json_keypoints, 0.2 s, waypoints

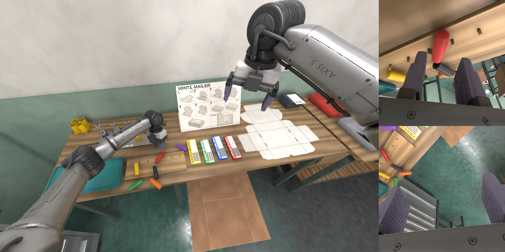R 582 19 491, 0 0 -100, 0 -100 0, 94. L 531 357 83, -32 -21 -92, 3 -98 21, 38. Camera 230 33 740, 59 27 -76, 42 -91 0
{"right": {"points": [582.0, 18.9, 611.2, 582.0, 76.0, 491.3, 582.0, -38.0, 491.2]}, "left": {"points": [568.7, 382.6, 193.9, 531.7, 329.1, 89.0, 529.9, 385.7, 76.8]}}

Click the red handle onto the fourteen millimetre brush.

{"right": {"points": [581.9, 18.9, 611.2, 582.0, 76.0, 491.2, 581.9, -38.0, 491.1]}, "left": {"points": [564.2, 382.7, 190.9, 527.2, 329.1, 86.0, 525.3, 385.7, 73.8]}}
